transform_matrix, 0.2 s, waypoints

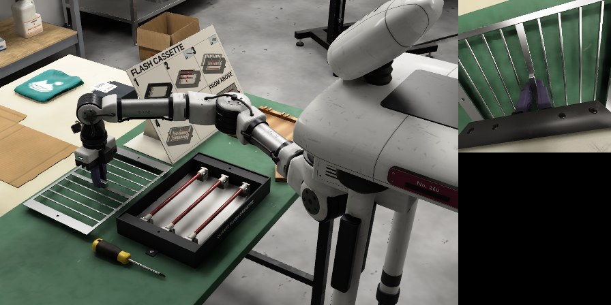R 867 112 33, 0 0 -100, 5 -100 0, 12. Base. Camera -221 1034 1020, 49 -68 -54, -81 -58 0
matrix: 0.999 0.055 -0.001 0.867 0.055 -0.999 -0.003 0.112 -0.001 0.003 -1.000 0.033; gripper: 0.012
base: 0.000 0.000 0.000

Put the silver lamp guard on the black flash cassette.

matrix: 0.999 0.055 0.003 0.855 0.055 -0.999 -0.002 0.112 0.003 0.002 -1.000 0.078; gripper: 0.000
